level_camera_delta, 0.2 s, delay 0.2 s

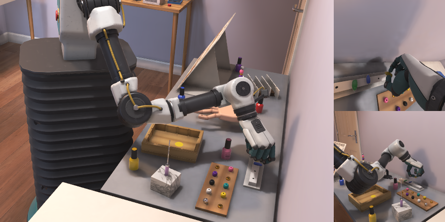R 322 691 931, 2 100 -2, 58 -3 -82, 3, tips 18 34 106, 19 58 108, 7 44 64, -9 41 58, -21 40 53. Camera 761, 4 50 87, 100 -7 0

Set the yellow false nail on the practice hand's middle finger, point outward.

R515470596500437500498t500503498i501496498m500500500r499501499l500501499
